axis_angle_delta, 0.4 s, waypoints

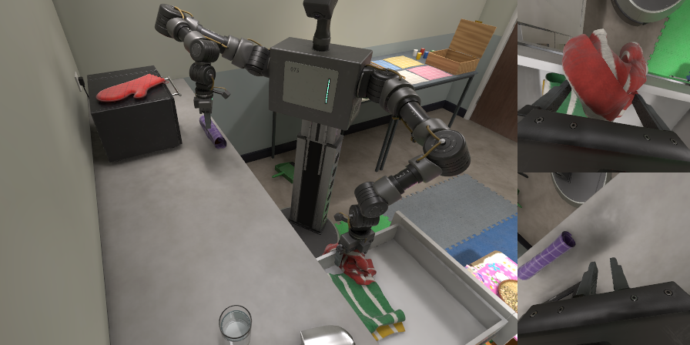R 358 -331 1111, 0 0 -100, 82 57 0, 24. L 473 353 832, 0 0 -100, -83 56 0, 110. Camera 1209 396 1739, -68 -39 -63, -50 87 0

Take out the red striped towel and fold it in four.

right position: 0.0 0.0 0.0
left position: 0.0 0.0 -0.1; rotation: -0.01 -1.00 -0.01 0.1; gripper: 7.0
